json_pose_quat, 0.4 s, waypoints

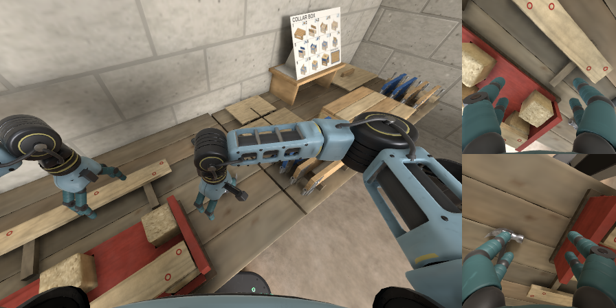R 344 42 123, 0 1 -100, -83 56 0, 86, tips 19 -51 131, 19 51 131, -19 51 131, -19 -51 131. L 345 364 157, 0 0 -100, 96 -27 0, 103, tips 19 59 131, 19 -59 131, -19 -59 131, -19 59 131. Base. Head 0 50. Camera 131 2 592, 63 0 -77, 0 -100 0
{"right": {"position": [0.344, 0.042, 0.123], "rotation": [0.002, -0.470, 0.883, 0.004], "gripper": 0.086, "thumb": [0.019, -0.051, 0.131], "index": [0.019, 0.051, 0.131], "middle": [-0.019, 0.051, 0.131], "ring": [-0.019, -0.051, 0.131]}, "left": {"position": [0.345, 0.364, 0.157], "rotation": [0.000, -0.796, -0.606, 0.001], "gripper": 0.103, "thumb": [0.019, 0.059, 0.131], "index": [0.019, -0.059, 0.131], "middle": [-0.019, -0.059, 0.131], "ring": [-0.019, 0.059, 0.131]}, "base": [0.000, 0.000, 0.000], "head": [0.002, 0.880]}

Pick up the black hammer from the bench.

{"right": {"position": [0.342, 0.042, 0.123], "rotation": [0.001, -0.474, 0.881, 0.006], "gripper": 0.092, "thumb": [0.019, -0.058, 0.131], "index": [0.019, 0.057, 0.131], "middle": [-0.019, 0.058, 0.131], "ring": [-0.019, -0.058, 0.131]}, "left": {"position": [0.346, 0.360, 0.157], "rotation": [-0.001, -0.798, -0.602, 0.001], "gripper": 0.096, "thumb": [0.019, 0.053, 0.131], "index": [0.019, -0.054, 0.131], "middle": [-0.019, -0.054, 0.131], "ring": [-0.019, 0.054, 0.131]}, "base": [0.001, 0.000, -0.005], "head": [0.000, 0.881]}
